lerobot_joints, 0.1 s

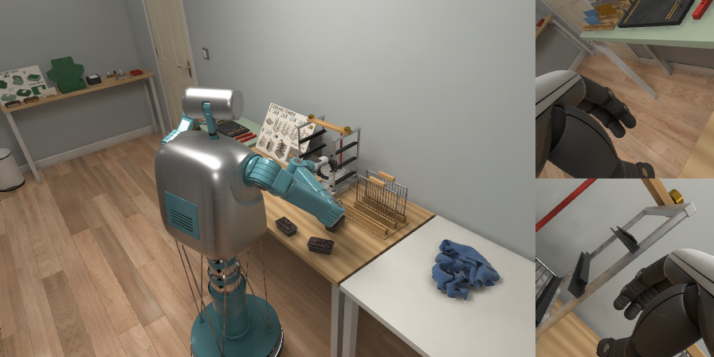R joints 43 36 -57 121 -20 -94 68, 543 -222 953, 49 -29 -83, 80 -22 55, 34, tips 15 22 124, 21 71 125, 4 71 125. L joints 24 44 19 100 18 -98 33, 461 579 967, 1 0 -100, -63 -78 0, 40, tips 16 -19 125, 23 -74 125, 6 -74 125. Torso joints 304. Base. Camera -779 -968 1871, 65 55 -52, 61 -79 -8
{"right_j1.pos": 43.2, "right_j2.pos": 36.2, "right_j3.pos": -57.2, "right_j4.pos": 120.9, "right_j5.pos": -20.2, "right_j6.pos": -94.2, "right_j7.pos": 67.8, "right_grip.pos": 35, "right_thumb_x.pos": 15.3, "right_thumb_y.pos": 22.4, "right_thumb_z.pos": 124.3, "right_index_x.pos": 21.3, "right_index_y.pos": 71.0, "right_index_z.pos": 125.2, "right_middle_x.pos": 4.4, "right_middle_y.pos": 70.8, "right_middle_z.pos": 125.4, "left_j1.pos": 24.5, "left_j2.pos": 43.7, "left_j3.pos": 19.3, "left_j4.pos": 100.2, "left_j5.pos": 17.5, "left_j6.pos": -97.7, "left_j7.pos": 33.1, "left_grip.pos": 41, "left_thumb_x.pos": 15.6, "left_thumb_y.pos": -19.2, "left_thumb_z.pos": 124.5, "left_index_x.pos": 23.4, "left_index_y.pos": -74.0, "left_index_z.pos": 125.0, "left_middle_x.pos": 6.3, "left_middle_y.pos": -74.1, "left_middle_z.pos": 125.1, "t1.pos": 303.9, "forward.pos": 0.0, "left.pos": 0.0, "turn_left.pos": 0.0}

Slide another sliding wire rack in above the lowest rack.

{"right_j1.pos": 44.8, "right_j2.pos": 44.0, "right_j3.pos": -47.8, "right_j4.pos": 124.1, "right_j5.pos": -3.1, "right_j6.pos": -93.3, "right_j7.pos": 63.7, "right_grip.pos": 35, "right_thumb_x.pos": 15.4, "right_thumb_y.pos": 22.2, "right_thumb_z.pos": 124.3, "right_index_x.pos": 21.3, "right_index_y.pos": 71.4, "right_index_z.pos": 125.2, "right_middle_x.pos": 4.4, "right_middle_y.pos": 70.9, "right_middle_z.pos": 125.4, "left_j1.pos": 24.5, "left_j2.pos": 43.8, "left_j3.pos": 19.3, "left_j4.pos": 100.3, "left_j5.pos": 17.5, "left_j6.pos": -97.9, "left_j7.pos": 33.1, "left_grip.pos": 41, "left_thumb_x.pos": 16.0, "left_thumb_y.pos": -19.0, "left_thumb_z.pos": 124.8, "left_index_x.pos": 23.4, "left_index_y.pos": -73.9, "left_index_z.pos": 125.0, "left_middle_x.pos": 6.3, "left_middle_y.pos": -74.3, "left_middle_z.pos": 125.1, "t1.pos": 303.3, "forward.pos": 0.0, "left.pos": 0.1, "turn_left.pos": 0.0}
